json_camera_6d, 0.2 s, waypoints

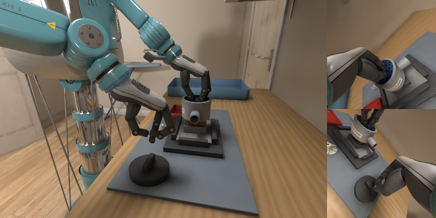R -30 64 397, 1 93 36, 100 -1 1, 1, tips 22 37 109, 17 51 125, 5 54 99. L 100 -28 538, 14 94 32, -96 5 27, 1, tips 15 -39 124, 21 -54 125, 5 -54 125. Base. Camera 298, -2 -94 -35
{"right": {"position": [-0.030, 0.064, 0.397], "rotation": [-0.014, -0.357, 0.934, 1.000, -0.014, 0.010], "gripper": 0.001, "thumb": [0.022, 0.037, 0.109], "index": [0.017, 0.051, 0.125], "middle": [0.005, 0.054, 0.099]}, "left": {"position": [0.100, -0.028, 0.538], "rotation": [-0.240, 0.349, -0.906, -0.961, 0.047, 0.273], "gripper": 0.001, "thumb": [0.015, -0.039, 0.124], "index": [0.021, -0.054, 0.125], "middle": [0.005, -0.054, 0.125]}, "base": [0.000, 0.000, 0.000]}

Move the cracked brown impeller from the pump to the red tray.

{"right": {"position": [-0.031, 0.064, 0.397], "rotation": [-0.010, -0.354, 0.935, 1.000, -0.018, 0.004], "gripper": 0.030, "thumb": [0.019, 0.019, 0.123], "index": [0.016, 0.049, 0.125], "middle": [0.005, 0.083, 0.114]}, "left": {"position": [0.099, -0.027, 0.538], "rotation": [-0.229, 0.341, -0.912, -0.965, 0.046, 0.260], "gripper": 0.000, "thumb": [0.017, -0.058, 0.117], "index": [0.020, -0.043, 0.120], "middle": [0.004, -0.047, 0.121]}, "base": [-0.001, 0.000, 0.000]}
